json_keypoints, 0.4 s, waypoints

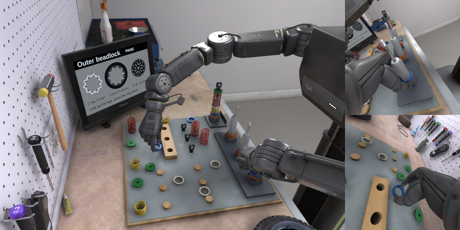R 644 -38 49, -6 4 -100, 46 89 1, 19, tips 13 16 105, 12 58 106, 5 37 53, -9 35 47, -18 35 43. L 374 131 67, -32 -7 -95, -19 98 -1, 21, tips 12 -14 104, 12 -58 105, 6 -38 53, -8 -36 47, -19 -35 43. Base. Camera 717 581 601, -16 -81 -57, -98 18 3
{"right": {"points": [650.9, -43.6, 168.5, 635.3, -55.5, 48.6, 653.2, -21.2, 49.1], "thumb": [13.1, 16.3, 104.5], "index": [12.1, 57.8, 105.7], "middle": [5.0, 37.4, 52.9], "ring": [-8.7, 35.4, 47.0], "little": [-18.2, 35.1, 43.0]}, "left": {"points": [412.6, 139.8, 180.6, 370.5, 151.2, 66.9, 378.4, 110.6, 67.5], "thumb": [12.0, -14.3, 104.4], "index": [12.1, -58.4, 105.4], "middle": [5.7, -38.0, 53.1], "ring": [-8.1, -36.3, 47.2], "little": [-18.5, -35.3, 43.2]}, "base": [0.0, 0.0, 0.000]}

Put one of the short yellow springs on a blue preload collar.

{"right": {"points": [555.8, -49.4, 248.1, 545.5, -57.4, 128.1, 549.9, -33.6, 128.6], "thumb": [13.7, 24.4, 103.5], "index": [13.1, 48.8, 103.7], "middle": [5.0, 37.4, 53.9], "ring": [-8.7, 35.5, 48.0], "little": [-17.7, 34.4, 43.0]}, "left": {"points": [447.1, 149.0, 191.2, 403.1, 160.6, 77.5, 416.1, 113.3, 78.2], "thumb": [11.9, -8.3, 104.4], "index": [12.1, -67.2, 105.4], "middle": [5.7, -37.1, 56.1], "ring": [-8.1, -34.3, 49.2], "little": [-18.5, -34.3, 45.2]}, "base": [0.1, -0.1, 0.000]}
